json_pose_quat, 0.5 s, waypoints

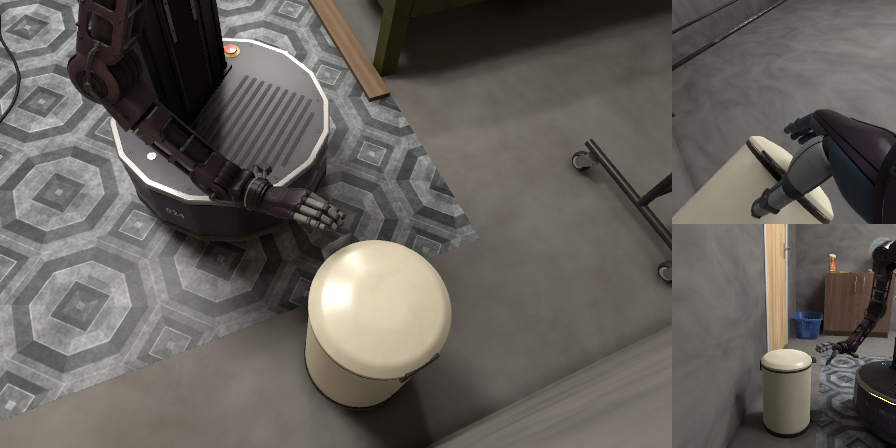R 357 -250 363, 82 -8 -56, 57 4 82, 81, tips 13 -10 103, 18 89 104, 3 89 105, -11 89 102, -24 88 86. Camera 481 -662 1137, -11 47 -87, 93 37 8
{"arm": {"position": [0.357, -0.250, 0.363], "rotation": [0.360, 0.626, 0.624, 0.299], "gripper": 0.081, "thumb": [0.013, -0.010, 0.103], "index": [0.018, 0.089, 0.104], "middle": [0.003, 0.089, 0.105], "ring": [-0.011, 0.089, 0.102], "little": [-0.024, 0.088, 0.086]}}

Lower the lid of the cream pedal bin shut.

{"arm": {"position": [0.301, -0.230, 0.424], "rotation": [0.361, 0.625, 0.624, 0.300], "ring": [-0.011, 0.090, 0.102], "little": [-0.024, 0.088, 0.085]}}
